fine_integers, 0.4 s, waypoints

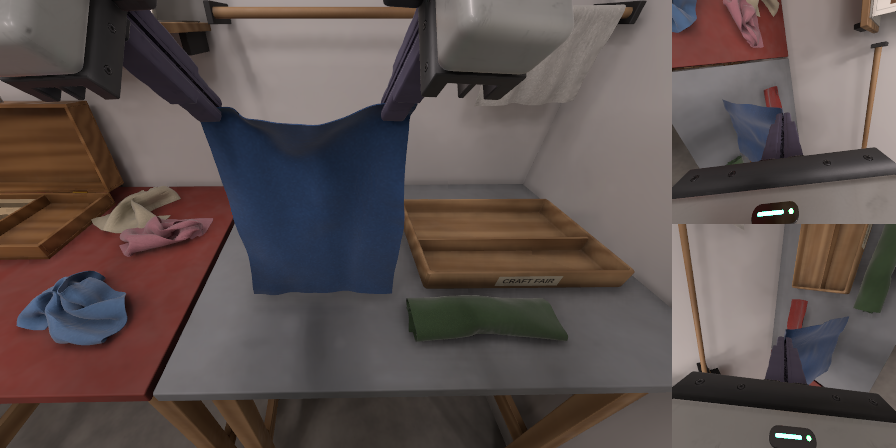R 450 -61 346, 73 8 -67, -68 0 -74, 2. L 450 135 345, 74 -7 -67, 67 0 74, 2. Base. Camera 157 0 412, 80 0 -60, 0 -100 0
44957,-6121,34640,-17388,16813,-6873,199,45022,13527,34538,17380,16837,6952,191,0,0,0

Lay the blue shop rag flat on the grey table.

42205,-5544,33283,-17934,17382,-6240,299,42145,14260,33202,17958,17567,6246,293,9,0,0
